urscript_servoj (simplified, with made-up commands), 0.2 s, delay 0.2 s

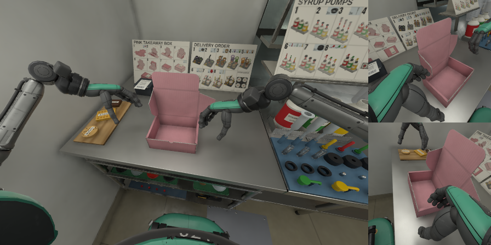R joints 68 54 -63 118 91 -62 15, 399 -40 172, -31 21 -93, 65 76 -4, 60, tips 15 9 124, 21 84 125, 4 85 125, -12 85 122, -28 87 110. L joints 16 55 8 112 93 -82 5, 429 265 203, -22 -47 -86, -89 45 -2, 90, tips 16 6 124, 21 -99 125, 4 -99 125, -12 -100 122, -28 -100 105. Torso joints 273. Base. Head 7 42. Camera 119 17 507, 67 8 -73, 12 -99 -1
right: servoj([1.1816, 0.9364, -1.1049, 2.0586, 1.5801, -1.0862, 0.2680])
right: rq_move(95)
right: set_thumb([0.015, 0.009, 0.124])
right: set_index([0.021, 0.084, 0.125])
right: set_middle([0.004, 0.085, 0.125])
right: set_ring([-0.012, 0.085, 0.122])
right: set_little([-0.028, 0.087, 0.110])
left: servoj([0.2819, 0.9527, 0.1312, 1.9527, 1.6254, -1.4395, 0.0927])
left: rq_move(15)
left: set_thumb([0.016, 0.006, 0.124])
left: set_index([0.021, -0.099, 0.125])
left: set_middle([0.004, -0.099, 0.125])
left: set_ring([-0.012, -0.100, 0.122])
left: set_little([-0.028, -0.100, 0.105])
set_torso([0.273])
set_base([0.000, 0.000, 0.0000])
set_head([0.1199, 0.7332])

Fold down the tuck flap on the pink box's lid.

right: servoj([1.1065, 0.9301, -1.0359, 1.9075, 1.8525, -1.0999, 0.2113])
left: servoj([0.2619, 0.9616, 0.1171, 2.0109, 1.6080, -1.4514, 0.0062])
left: set_thumb([0.015, 0.007, 0.124])
left: set_little([-0.028, -0.099, 0.105])
